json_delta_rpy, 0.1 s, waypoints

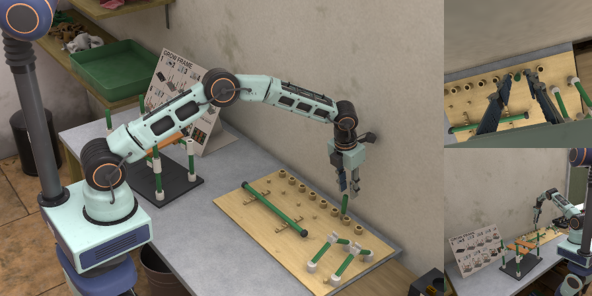R 685 -264 986, 21 -1 -98, 1 -100 1, 34. Base. Camera -367 -1116 2012, 47 68 -56, 82 -57 -1

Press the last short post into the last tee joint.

{"arm": {"position": {"x": -0.3, "y": 0.7, "z": -2.2}, "rotation": {"roll": -0.1, "pitch": -0.1, "yaw": -0.1}}, "base": {"forward": 0.0, "left": -0.2, "turn_left": 0.0}}
